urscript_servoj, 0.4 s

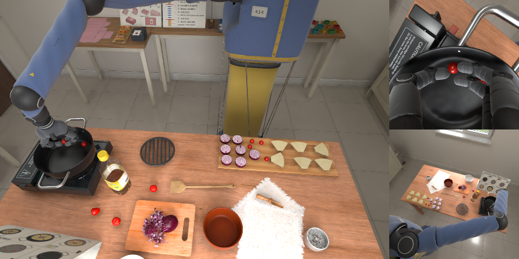R joints 103 59 -136 59 -72 15 -36, 715 -873 136, -16 -14 -98, -60 80 -2, 12, tips 0 -21 159, 15 16 160, -15 11 159. Torso joints 908. Base. Camera 1222 -150 970, -63 -13 -77, -17 98 -3
servoj([1.7908, 1.0238, -2.3690, 1.0240, -1.2560, 0.2609, -0.6367])
rq_move(235)
set_thumb([0.000, -0.021, 0.159])
set_index([0.015, 0.016, 0.160])
set_middle([-0.015, 0.011, 0.159])
set_torso([0.908])
set_base([0.000, 0.000, 0.0000])

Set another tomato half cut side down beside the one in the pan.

servoj([1.7389, 1.0308, -2.3196, 1.0175, -1.2410, 0.2309, -0.6302])
rq_move(255)
set_thumb([0.000, -0.017, 0.157])
set_index([0.015, 0.011, 0.158])
set_torso([0.905])
set_base([0.000, 0.000, 0.0005])
